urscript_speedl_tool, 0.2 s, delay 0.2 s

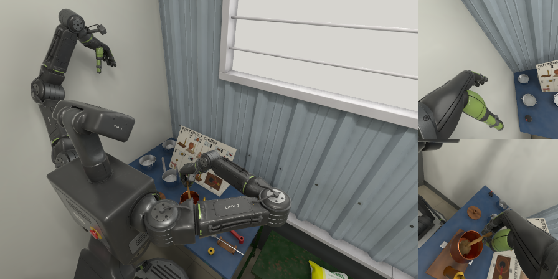R -83 715 641, -1 100 1, -84 -1 54, 0, tips 15 40 125, 24 56 126, 6 51 125, -10 42 59, -21 41 53. L -476 276 959, 0 100 0, -16 0 -99, 96, tips 15 12 123, 21 -106 124, 4 -106 125, -13 -107 122, -28 -104 102. Base. Camera 961, 1 58 81, 100 -2 0

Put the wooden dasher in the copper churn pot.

speedl(in_tool([0.001, 0.002, 0.030, 0.00, 0.00, 0.00]), a=5) # right
rq_move(255) # right
set_thumb([0.000, 0.000, 0.000]) # right
set_index([0.000, 0.000, 0.000]) # right
set_middle([0.000, 0.000, 0.000]) # right
set_ring([0.000, 0.000, 0.000]) # right
set_little([0.000, 0.000, 0.000]) # right
speedl(in_tool([0.000, 0.000, 0.000, 0.00, 0.00, 0.00]), a=5) # left
rq_move(0) # left
set_thumb([0.000, 0.000, 0.000]) # left
set_index([0.000, 0.000, 0.000]) # left
set_middle([0.000, 0.000, 0.000]) # left
set_ring([0.000, 0.000, 0.000]) # left
set_little([0.000, 0.000, 0.000]) # left
set_base([0.000, 0.000, 0.00])
